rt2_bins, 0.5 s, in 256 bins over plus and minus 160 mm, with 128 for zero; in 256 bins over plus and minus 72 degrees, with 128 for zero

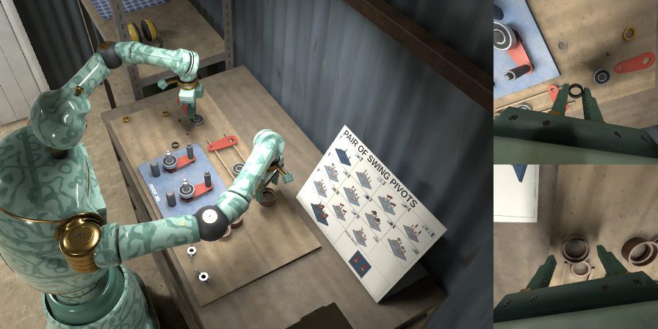R 652 -166 67, 0 0 -100, -88 -48 0, 77. L 549 203 141, 1 1 -100, 52 86 1, 26. Base. Camera 207 -960 1233, 28 59 -75, 90 -44 -1

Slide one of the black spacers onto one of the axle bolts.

0 128 128 128 128 128 128 75 81 34 136 127 128 123 254 128 128 128
